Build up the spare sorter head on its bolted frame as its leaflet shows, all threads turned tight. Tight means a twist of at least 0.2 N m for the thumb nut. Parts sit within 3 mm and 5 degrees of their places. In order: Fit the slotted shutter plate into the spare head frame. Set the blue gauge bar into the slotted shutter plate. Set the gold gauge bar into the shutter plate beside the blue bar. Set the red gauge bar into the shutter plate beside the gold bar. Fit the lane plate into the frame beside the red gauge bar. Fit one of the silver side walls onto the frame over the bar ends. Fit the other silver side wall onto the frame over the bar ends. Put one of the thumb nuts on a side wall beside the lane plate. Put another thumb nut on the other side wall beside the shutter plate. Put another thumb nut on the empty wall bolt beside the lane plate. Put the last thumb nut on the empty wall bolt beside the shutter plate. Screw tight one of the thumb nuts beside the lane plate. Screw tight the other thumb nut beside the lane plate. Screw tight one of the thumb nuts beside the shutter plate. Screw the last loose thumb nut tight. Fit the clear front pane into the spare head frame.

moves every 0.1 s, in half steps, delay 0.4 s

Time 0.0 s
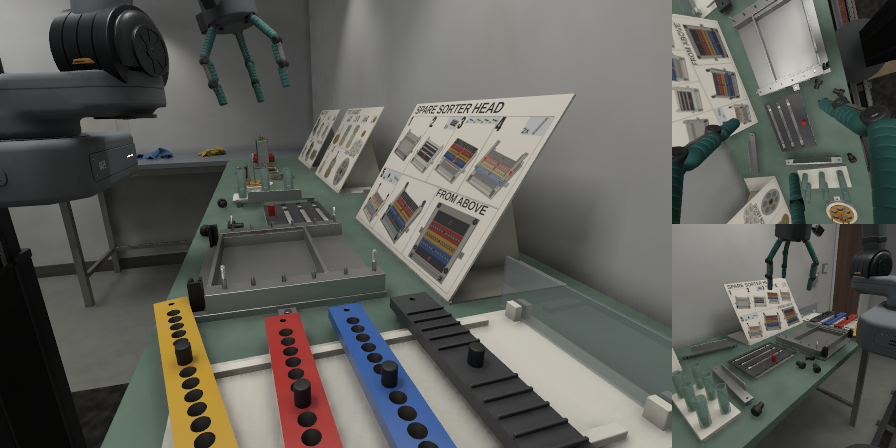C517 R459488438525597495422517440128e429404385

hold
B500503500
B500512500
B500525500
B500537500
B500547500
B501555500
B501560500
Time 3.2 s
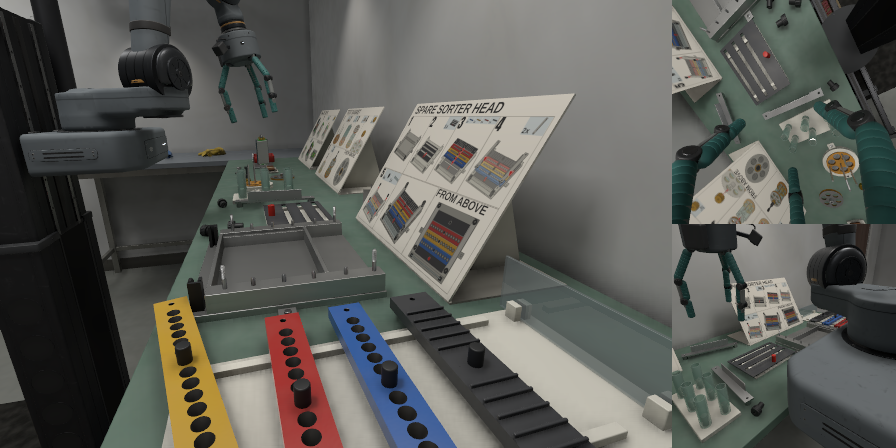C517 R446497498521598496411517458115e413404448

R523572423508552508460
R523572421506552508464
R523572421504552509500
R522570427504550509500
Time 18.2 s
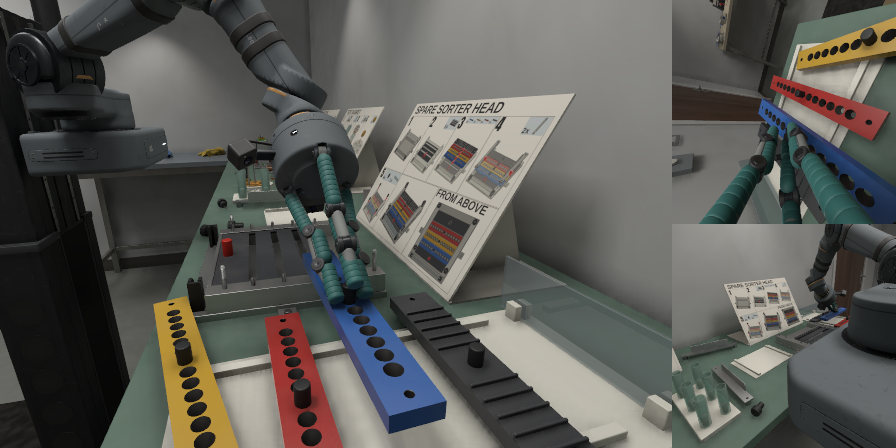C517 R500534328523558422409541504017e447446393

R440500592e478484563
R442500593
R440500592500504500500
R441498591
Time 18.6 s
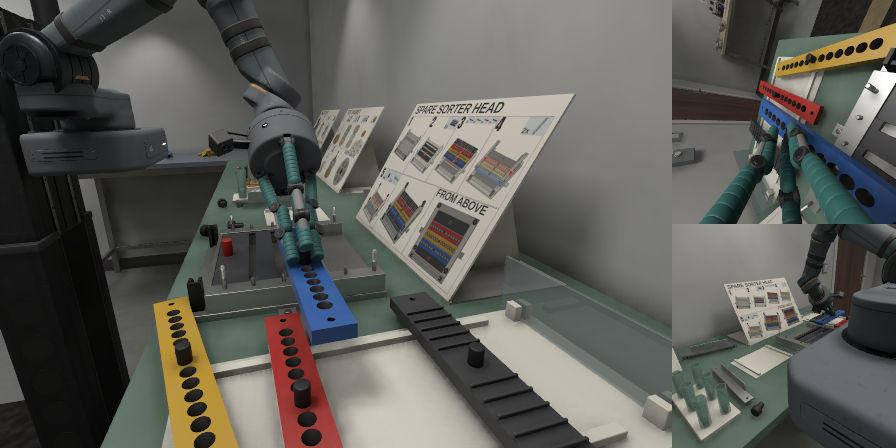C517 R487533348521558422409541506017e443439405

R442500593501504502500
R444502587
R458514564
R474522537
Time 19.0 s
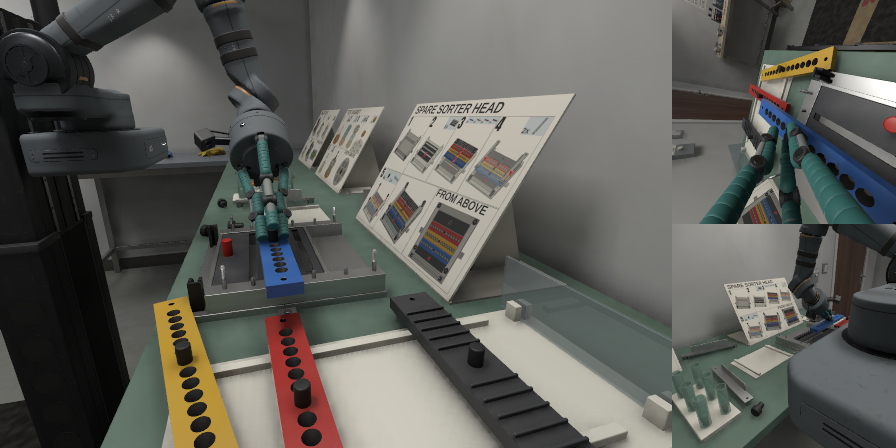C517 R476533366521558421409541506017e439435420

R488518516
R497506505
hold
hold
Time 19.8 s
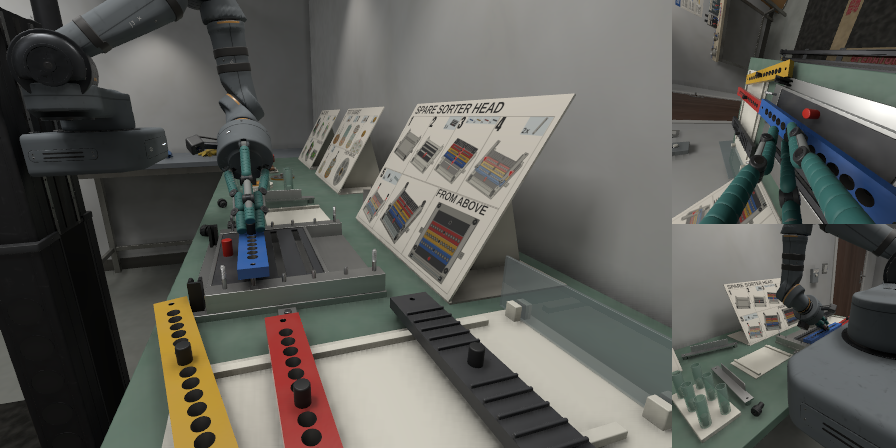C517 R464536385519559421409540508017e437436436

R500506500
R500506500
R498506500
R498506500
R500508502
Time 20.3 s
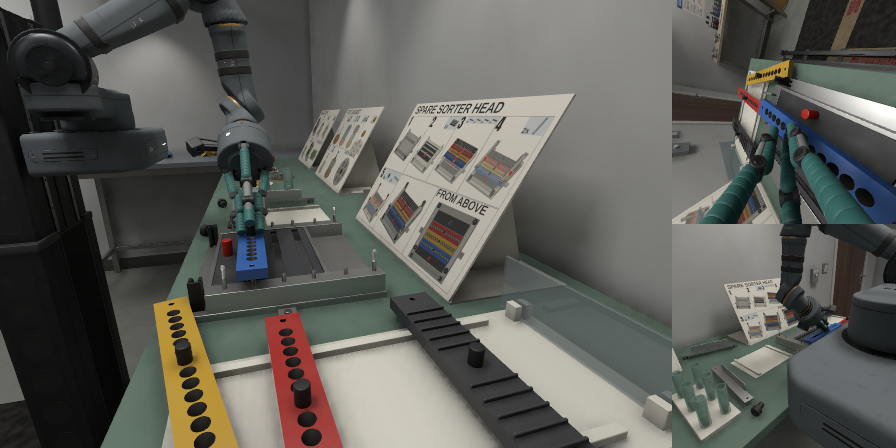C517 R464537385518558421409540509017e438437437

R500508502
R500508500
R500506500
hold
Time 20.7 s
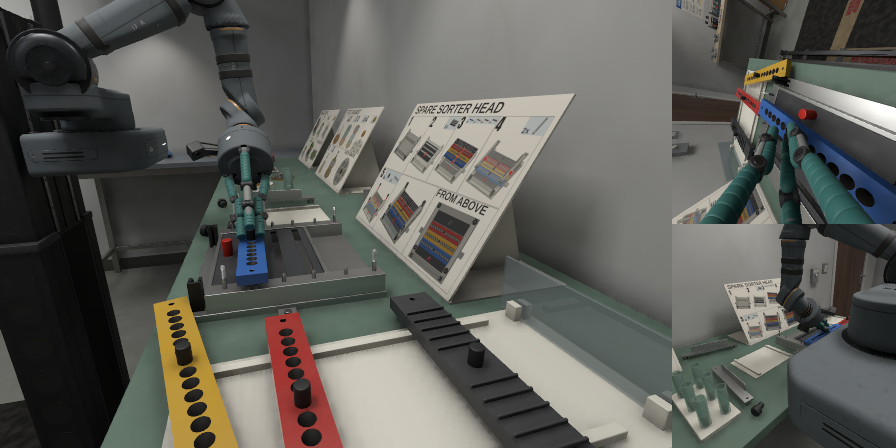C517 R463539385518558421409540509017e439438437

hold
R500498500
hold
hold
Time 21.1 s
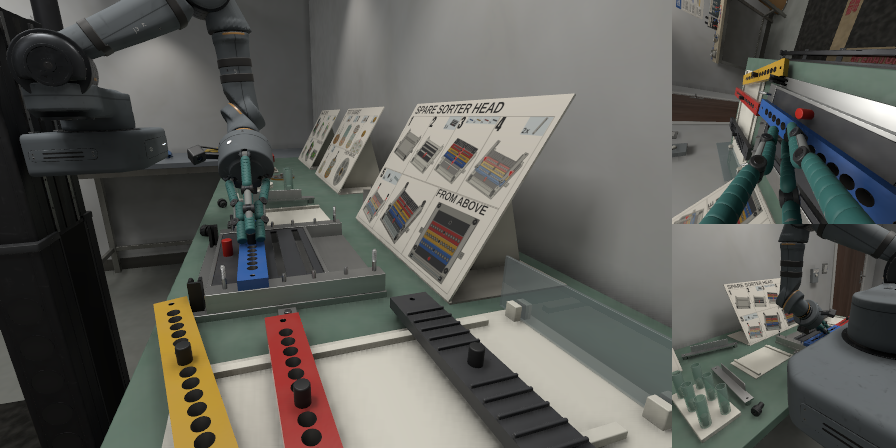C517 R463540385518558421409540509017e440440438

hold
R500500500500500500510
hold
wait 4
R500502500500500500500
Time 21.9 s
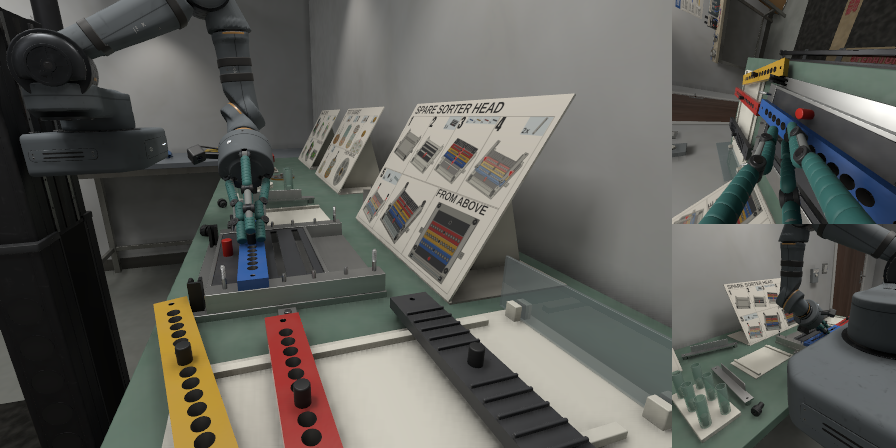C517 R463540385518558421409540509021e440439437

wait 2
R497478495502498500505
R496456483
R497454446504500501500
R498466409506500501500
R500482391506498501500
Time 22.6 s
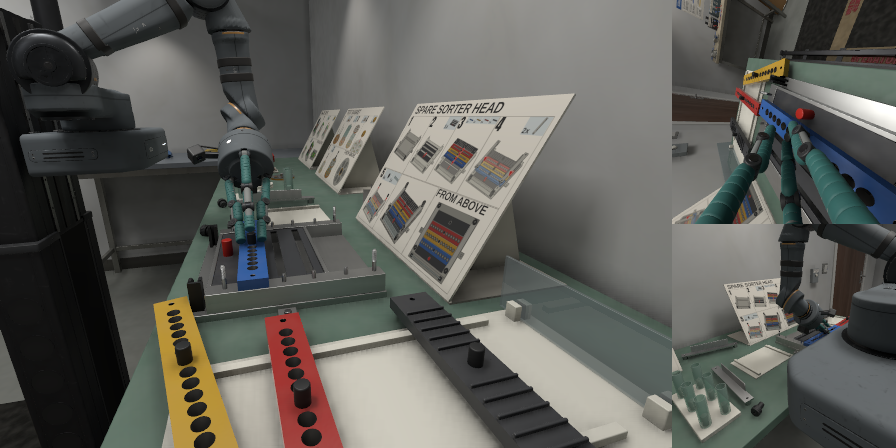C517 R463540385518558420409541509026e440439438

R498492388506498501500
R498498390506498501500
R500500391506498499500e491490411
R500502389506498499500e497496413
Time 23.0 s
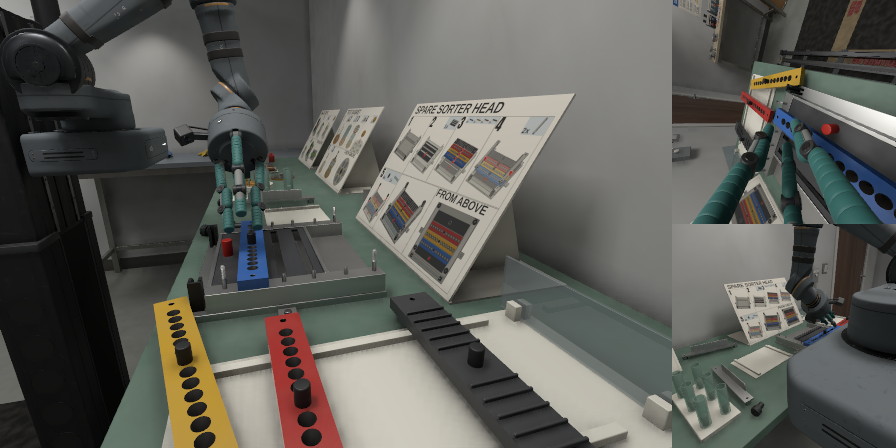C517 R463531374518561423409539509032e434430426

R502508391506498501500e487502417
R499520393504498501500e489516419
R498530399504498499500e494526422
R499540428504498499500e500534440
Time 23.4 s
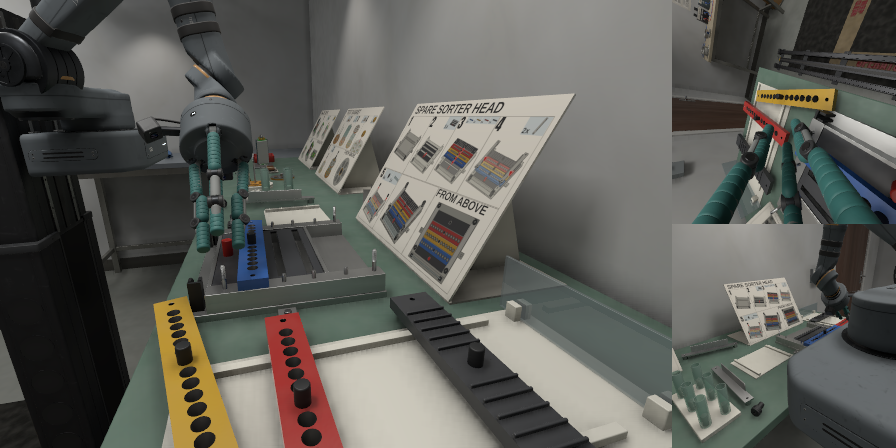C517 R462531350518565426408538511032e429427405

R502540459
R502524484
R501510496
hold
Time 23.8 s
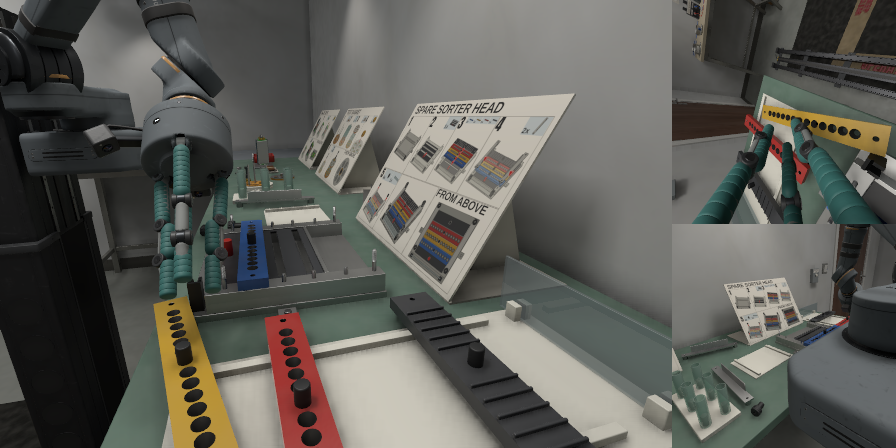C517 R462535327518568429408536511032e427430387

hold
hold
hold
R501498502
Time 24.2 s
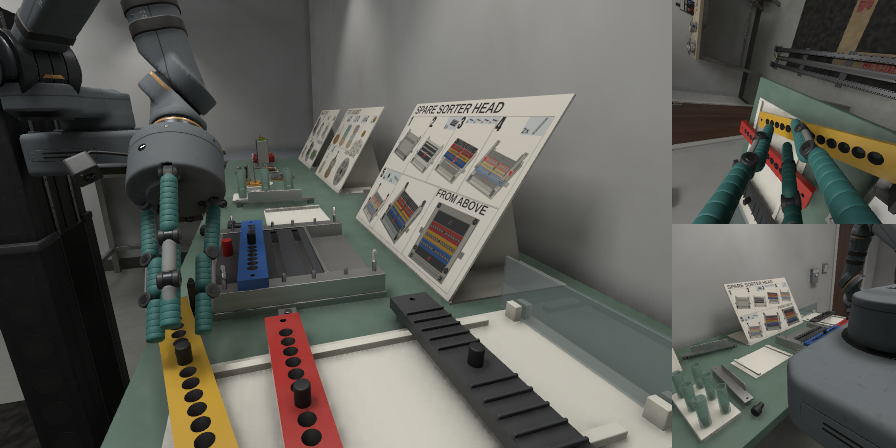C517 R462540321519569430408536511032e428435382

hold
hold
hold
R500514500501500502496
R498528500
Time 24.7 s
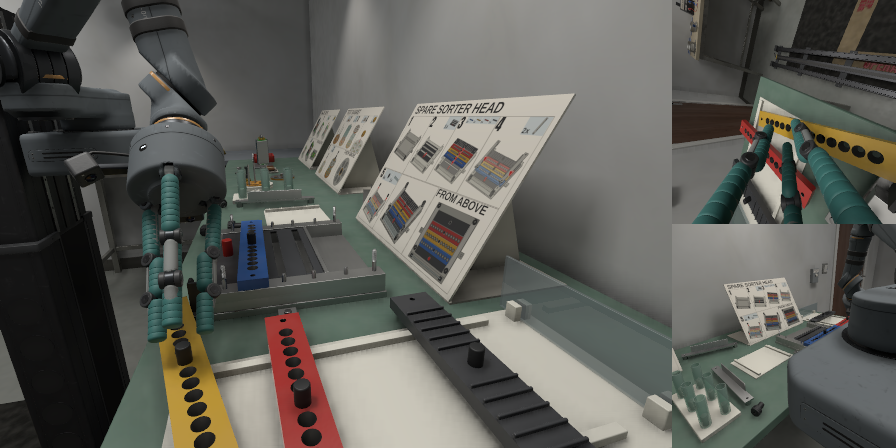C517 R462540321519569430408537511032e428435382

R501532496
R501526494
R499514496
hold
R498506500500500500490
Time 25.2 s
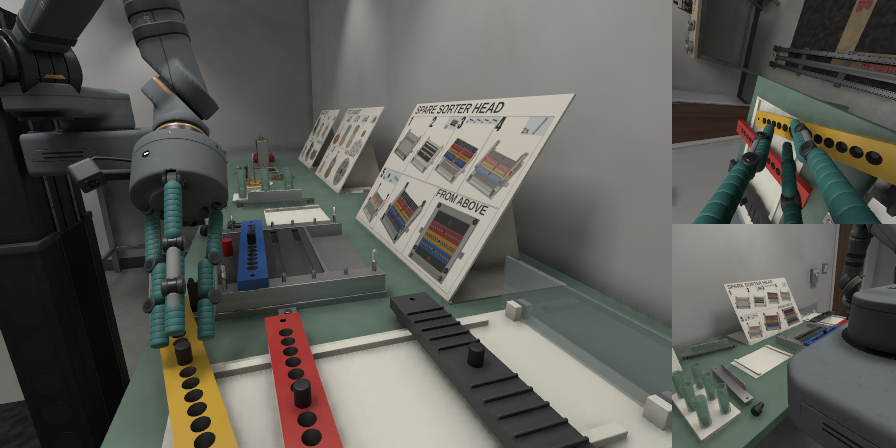C517 R462543321518570431407535512029e429437382

R500506500502500500490
R500506500502500500483
hold
hold
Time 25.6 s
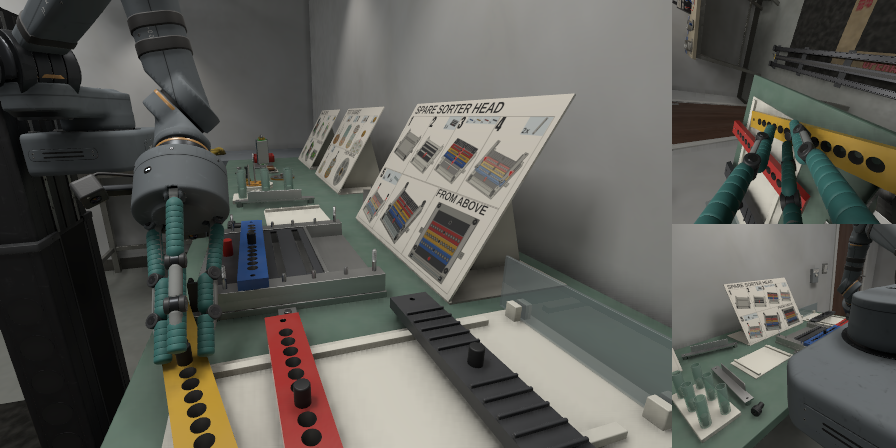C517 R462546320518569430407536511028e430439381

hold
hold
hold
hold
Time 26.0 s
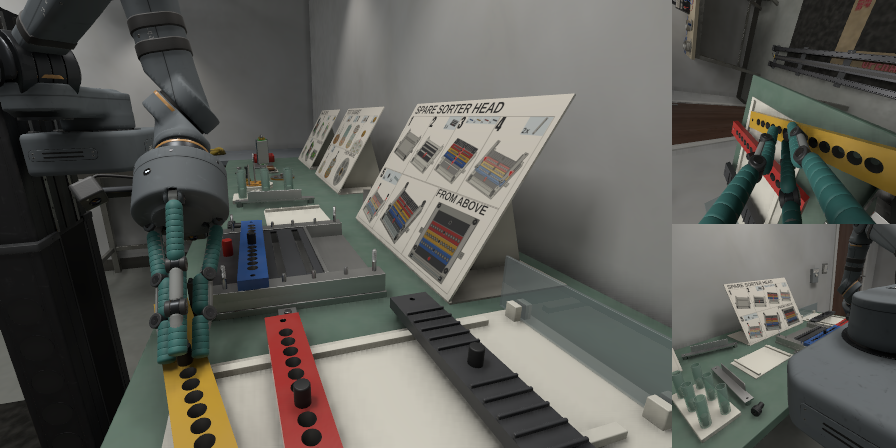C517 R462546320518569430407536512018e430440381

hold
R496474491
R491446485
R491418494
R498410516498502500500
R509434554498508500500
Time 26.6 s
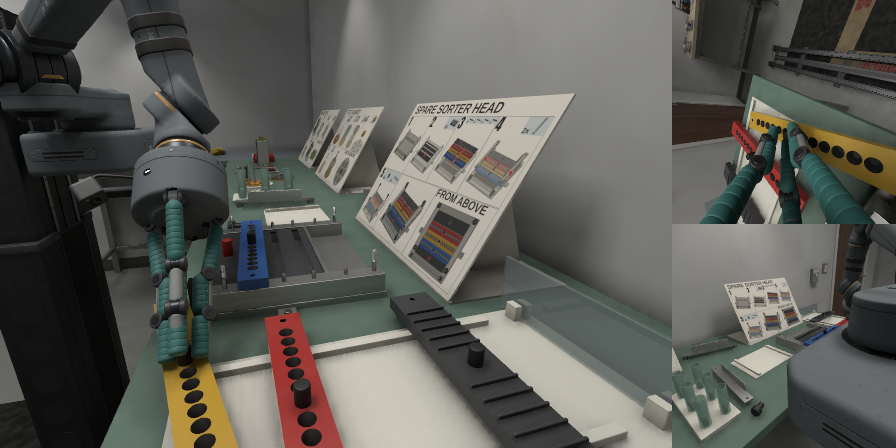C517 R462546320518569430407536512017e430440381

R518470587498512500500
R522490604498512501500
R519496608500512502500
R519498608500514500500
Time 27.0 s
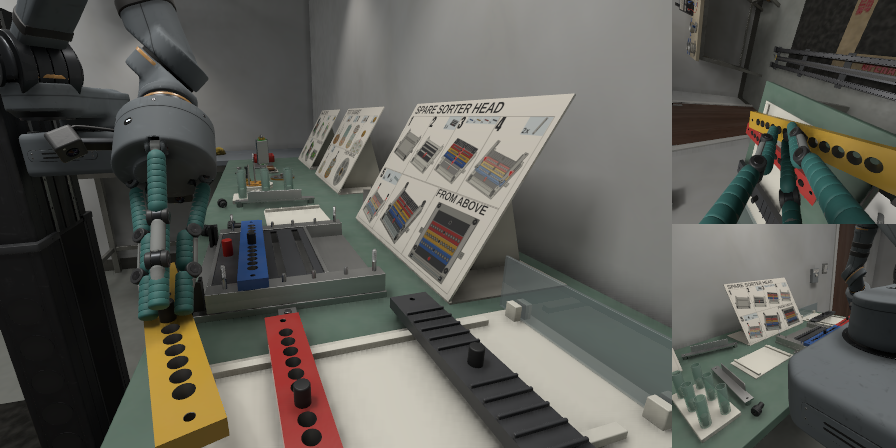C517 R461532320518570431407536512017e424427384

R519500608500514500500
R518500610500512500500
R518500610500512500500
R517498607500512500500
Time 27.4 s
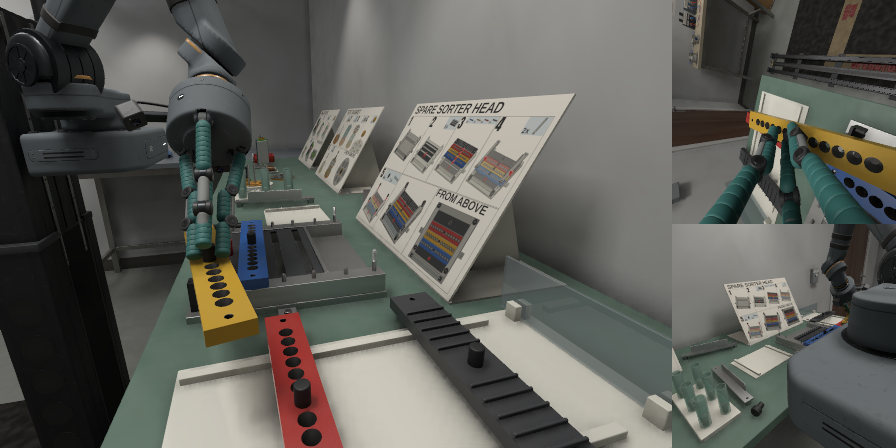C517 R465528340512570429409535520017e432423399

R517500607500512500500
R518510603498512500500
R516520593498512500500
R509536558
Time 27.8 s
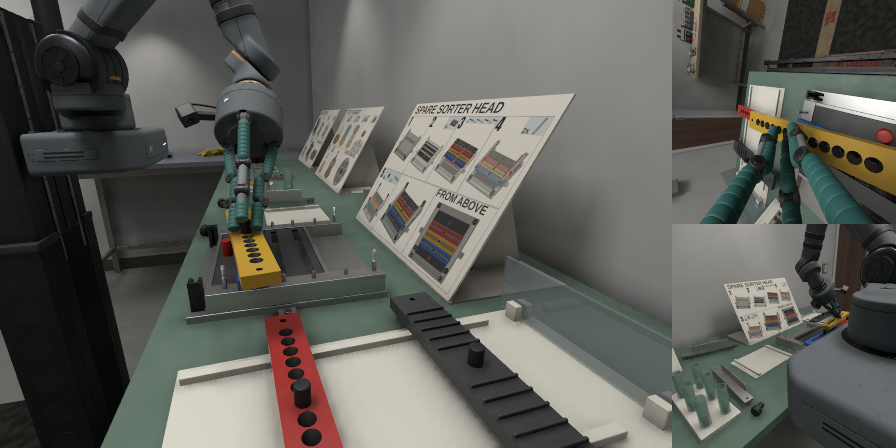C517 R469528363505570428411535529017e442422415

R501544521
R498530500
R499510498502500500500
hold
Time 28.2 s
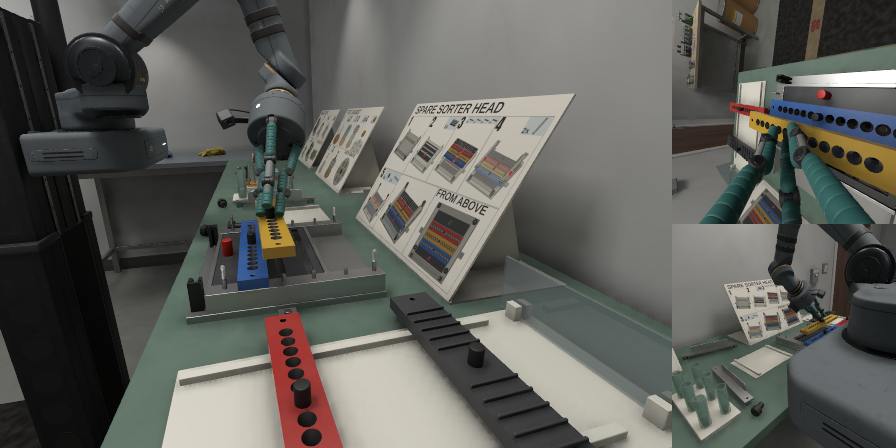C517 R473530385498569427414536536017e450425432

hold
hold
R500500500
R502502500
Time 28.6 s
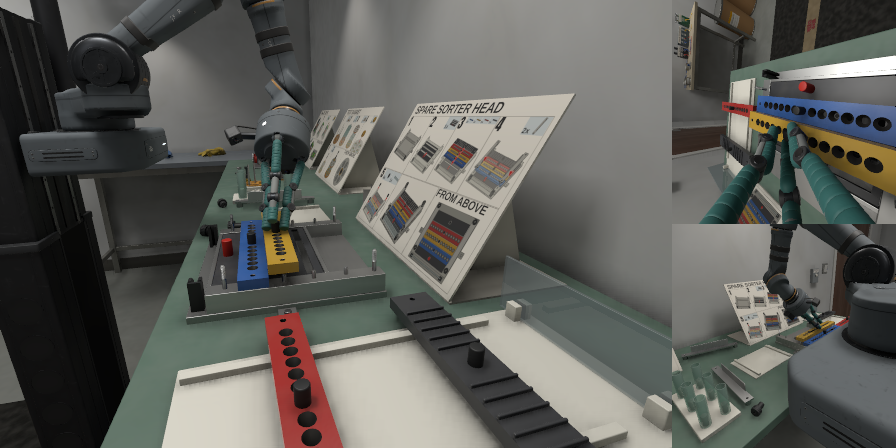C517 R473536387497569428414536537017e455430435

R502504500
R500506500502500500500
R498506500
R498506500
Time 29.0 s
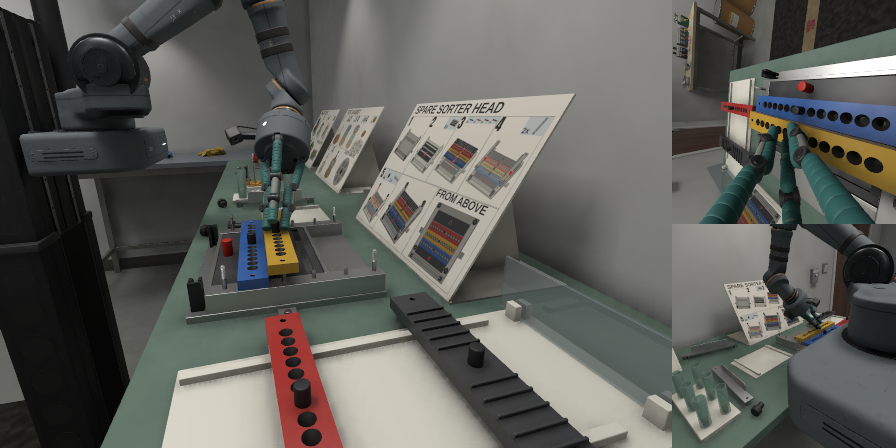C517 R473537387497569428414535537017e455430435

R500508500
R500508502
R500508502
R500506502
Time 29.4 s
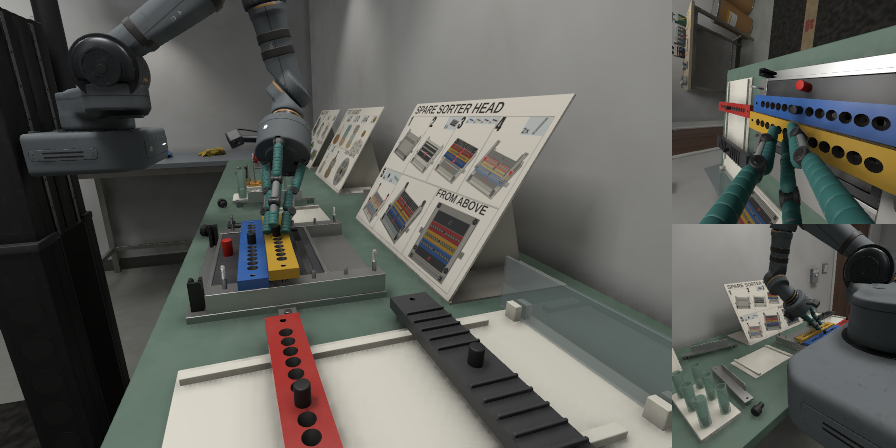C517 R473538387497570429414535538017e455431434

R500504500
hold
hold
R500498500
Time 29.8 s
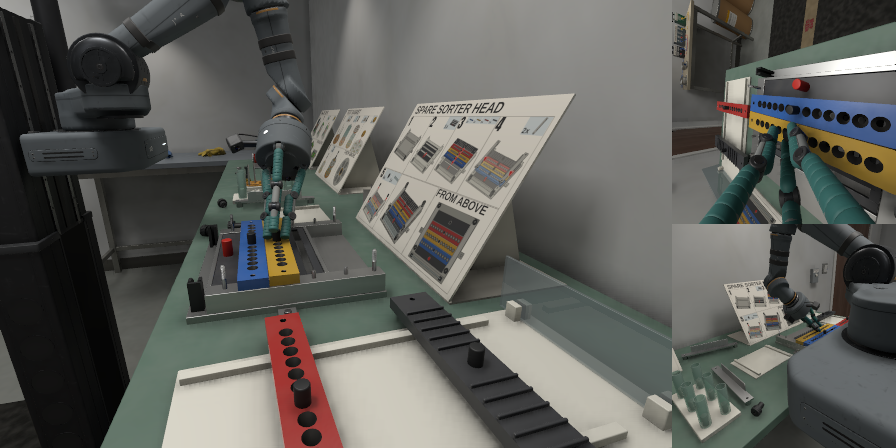C517 R473540387497570428414535538017e456433435

hold
hold
hold
R500500500500500500510
hold
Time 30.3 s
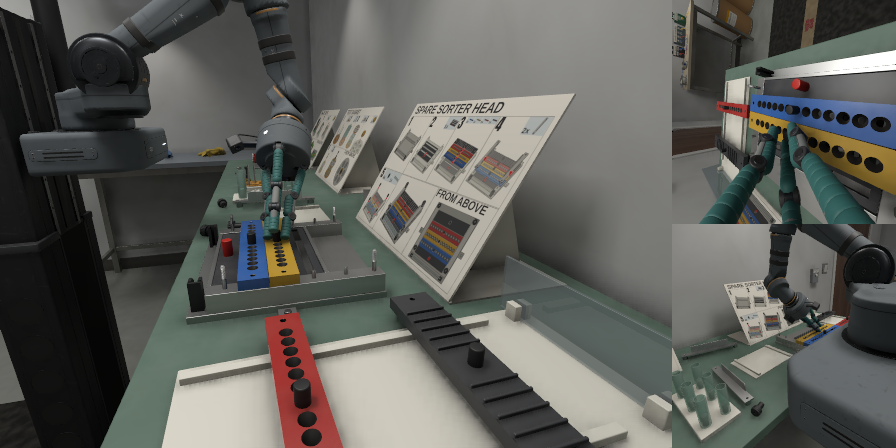C517 R473540387497570428414535537017e457433435

hold
hold
hold
hold
hold
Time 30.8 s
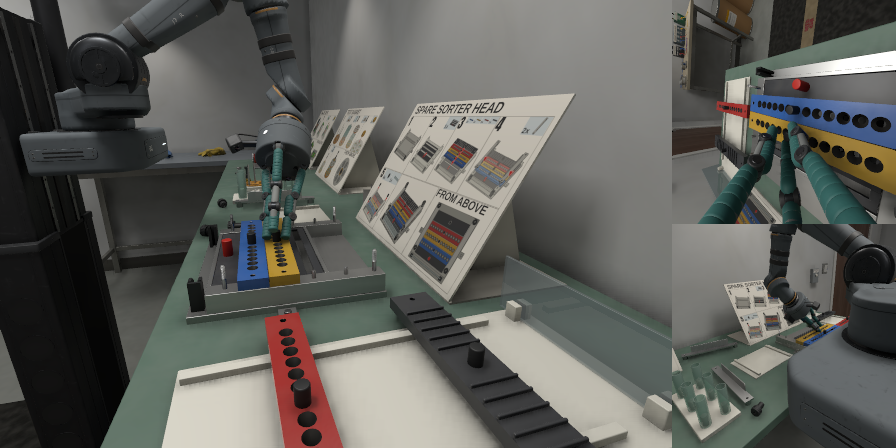C517 R473540387497570428414535538023e456433435

hold
R501480502500496500505
R505458497500492500500
R510452467502484500500
R516462434504474501500
R519480414504468501500
R519494414502466499500
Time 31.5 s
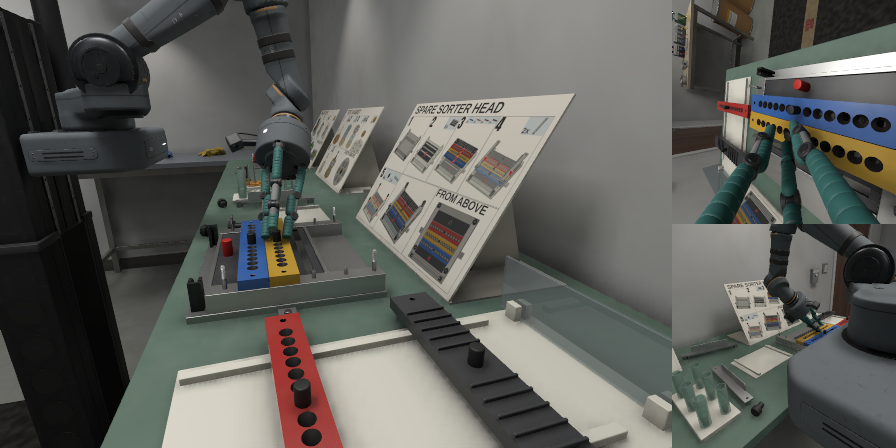C517 R473539387498570428414535537027e455431435

R519498416500466498500
R518500418499468498500
R518514418497468497500
R519528424495468497500
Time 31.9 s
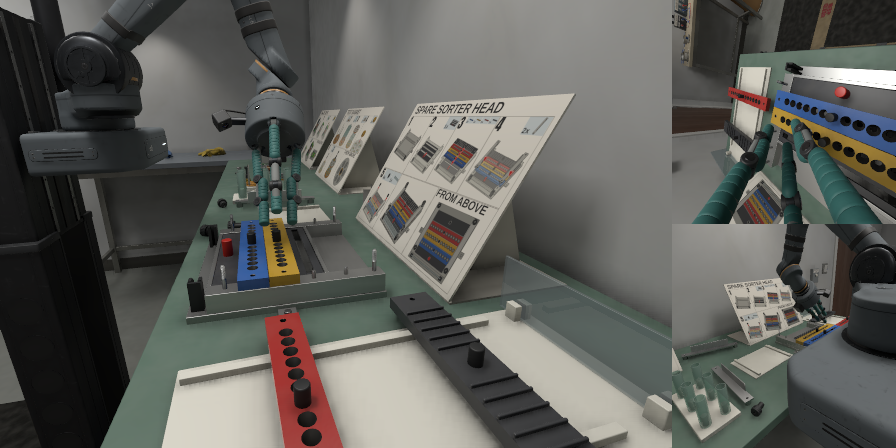C517 R476531378508571430409534524032e446424423

R515530440497474497500
R510526459499482498500
R507516481499490498500
hold
